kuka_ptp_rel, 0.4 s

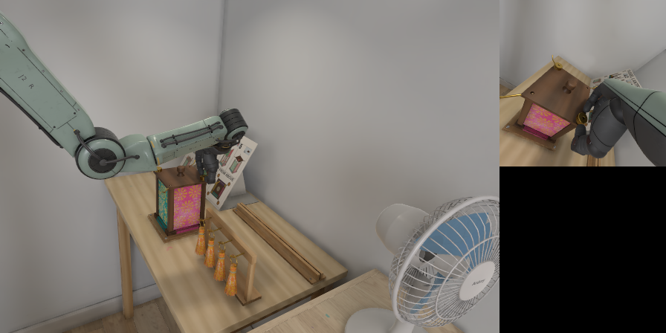R joints -10 27 78 40 -99 -78, 597 225 194, 0 4 -100, -11 99 4, 17, tips 22 30 129, 23 81 130, 8 52 89, -14 48 79. Torso joints 799. Base. Camera 340 -715 660, 37 84 -39, 93 -36 10

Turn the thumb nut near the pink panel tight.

PTP_REL {A1 -1.55, A2 7.95, A3 -14.09, A4 -0.97, A5 -8.22, A6 -19.78}
GRIP(3.0)
SET_thumb({thumb_x 0.1, thumb_y 7.4, thumb_z -0.8})
SET_index({index_x 0.6, index_y -6.8, index_z 0.3})
